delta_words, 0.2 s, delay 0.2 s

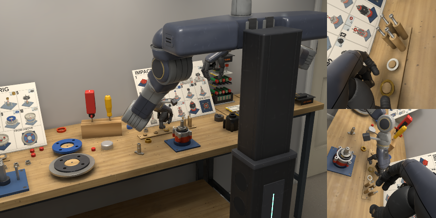R 222 468 1634, 1 100 0, -99 1 -12, 35, tips 15 22 125, 24 72 126, 6 72 125, -10 40 66, -21 39 60. L -4 715 1636, 1 100 0, -44 0 -90, 26, tips 16 -19 107, 16 -76 108, 6 -43 74, -10 -41 66, -21 -39 60. Base. Camera 743, -1 36 93, 100 2 0

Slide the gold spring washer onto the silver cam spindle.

R right 0 open 9t500495500i500504500m500504500r500500500l500500499 L left 1 down 19 away 1 ccw 1 open 1t500500500i500500500m500500500r500500499l500500500 B500500500
